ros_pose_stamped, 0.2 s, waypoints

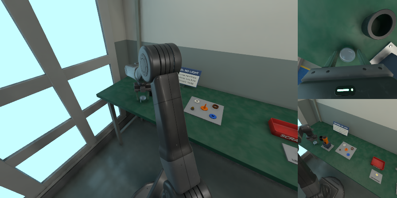R 434 436 26, 0 0 -100, 65 -76 0, 62. Base. Camera -96 49 512, 67 43 -60, 54 -84 0
pose: {position: {x: 0.4340, y: 0.4361, z: 0.0261}, orientation: {x: -0.938, y: -0.347, z: 0.001, w: 0.000}}
gripper: {position: 0.0616}
base: {forward: 0.0000, left: 0.0000, turn_left: 0.000}

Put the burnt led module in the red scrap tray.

pose: {position: {x: 0.4345, y: 0.4350, z: 0.0640}, orientation: {x: -0.942, y: -0.334, z: 0.001, w: 0.000}}
